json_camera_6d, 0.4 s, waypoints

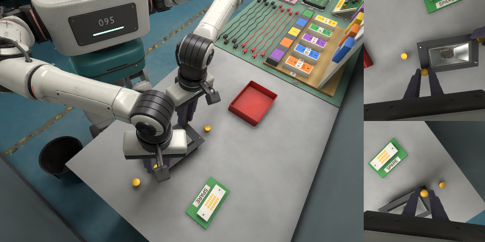R -67 127 556, -7 54 84, -99 2 -10, 30. L 11 -6 648, -7 54 84, -76 51 -40, 21. Base. Camera 613, 7 -55 -84
{"right": {"position": [-0.067, 0.127, 0.556], "rotation": [0.072, 0.839, -0.540, -0.995, 0.021, -0.101], "gripper": 0.030}, "left": {"position": [0.011, -0.006, 0.648], "rotation": [0.645, 0.665, -0.376, -0.760, 0.511, -0.401], "gripper": 0.021}, "base": [0.000, 0.000, 0.000]}

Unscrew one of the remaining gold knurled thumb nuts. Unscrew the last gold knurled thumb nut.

{"right": {"position": [-0.066, 0.127, 0.556], "rotation": [-0.777, 0.496, -0.389, -0.626, -0.677, 0.387], "gripper": 0.030}, "left": {"position": [0.011, -0.006, 0.648], "rotation": [0.993, -0.036, 0.113, 0.092, 0.836, -0.540], "gripper": 0.000}, "base": [0.000, 0.000, 0.000]}
